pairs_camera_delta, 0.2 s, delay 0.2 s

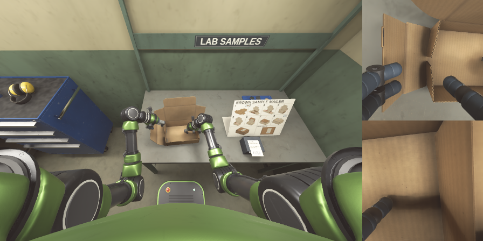R 93 92 961, 7 40 91, 99 -10 -3, 70, tips 0 -44 146, 12 43 146, -12 44 146. L -160 36 804, 10 34 93, 99 -13 -6, 48, tips 0 33 145, 12 -32 147, -12 -32 147. Base. Head 0 58. Camera 887, 0 -53 -85

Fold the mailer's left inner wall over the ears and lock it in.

R: position x=+1 y=+5 z=+6 rotation rx=-0.1 ry=+1.1 rz=-0.4 grip=+3 thumb thumb_x=+0 thumb_y=-4 thumb_z=+0 index index_x=+0 index_y=+0 index_z=+0 middle middle_x=+0 middle_y=-2 middle_z=+1 | L: position x=-106 y=+19 z=+9 rotation rx=+9.6 ry=-1.1 rz=+0.8 grip=+1 thumb thumb_x=+0 thumb_y=+0 thumb_z=+0 index index_x=+0 index_y=+0 index_z=+0 middle middle_x=+0 middle_y=+0 middle_z=+0 | base forward=+0 left=+0 turn_left=+0.0
